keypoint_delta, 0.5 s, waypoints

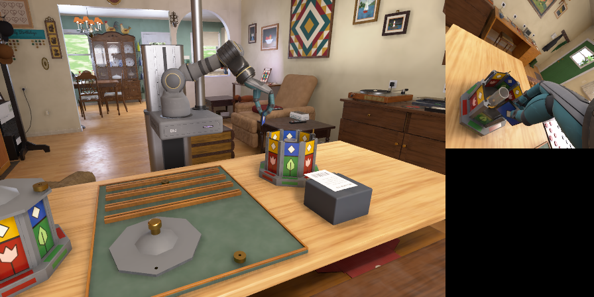R 130 162 855, 3 100 -1, 94 -3 -34, 0, tips 13 34 104, 17 47 105, 4 47 105. Base. Camera 381, -1 32 95, 100 2 0

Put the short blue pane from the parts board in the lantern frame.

R521516508505500498498501505t502512495i500492497m500496498 B500500500
